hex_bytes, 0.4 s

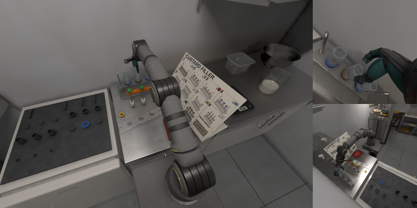R -124 517 697, 0 100 0, -34 0 94, 52, tips 12 7 105, 20 72 105, 6 72 105. Base. Head -19 52. Camera 691, 0 78 62, 100 0 0

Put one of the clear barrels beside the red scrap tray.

80A7F89198008008005A6800800800800800800800800800800800800800800
